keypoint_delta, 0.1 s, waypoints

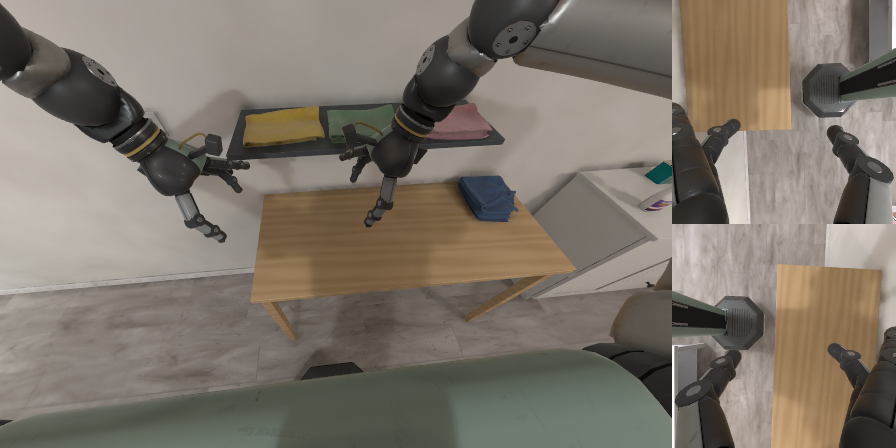R 53 323 322, -38 92 -2, -21 -6 98, 99, tips 0 -59 145, 23 102 129, 0 58 147, -23 102 129. L -210 325 289, 37 93 5, -1 5 -100, 99, tips 0 59 145, 23 -103 129, 0 -58 147, -23 -103 129. Base. Head -6 52. Camera 765, 0 79 61, 100 0 0

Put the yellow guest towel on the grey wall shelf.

R500499497501500497499499506t500500500i500500500m500501500r500499500 L500499497501500497501498506t500500500i500500500m500500500r500500500 B501500500 E505496
